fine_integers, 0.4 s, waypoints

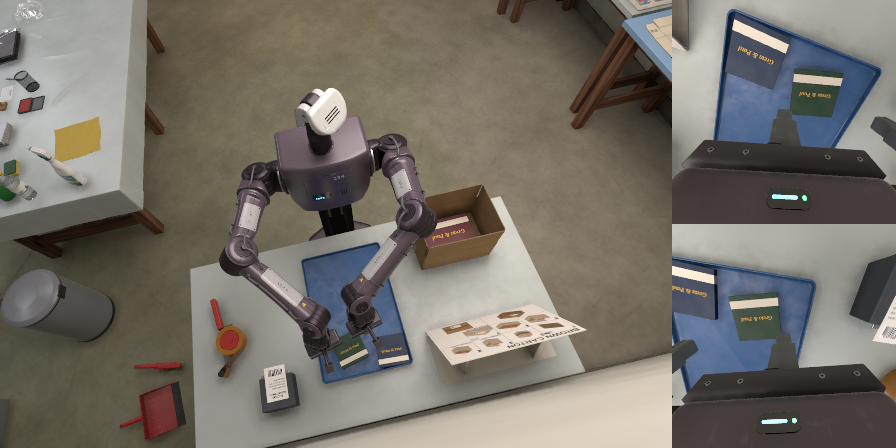R 601 -125 140, 6 4 -100, 26 -97 -2, 0. L 564 14 140, 7 1 -100, 25 -97 1, 0. Base. Camera 823 0 1492, -46 -1 -89, 18 98 -10
60067,-12524,13995,-30821,-4002,-1004,0,56447,1413,13971,31113,3975,1061,0,0,0,0

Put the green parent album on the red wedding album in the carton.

61178,-12770,10275,-30863,-3887,-1079,0,57521,1210,10358,31033,3951,1217,39,-4,1,-2
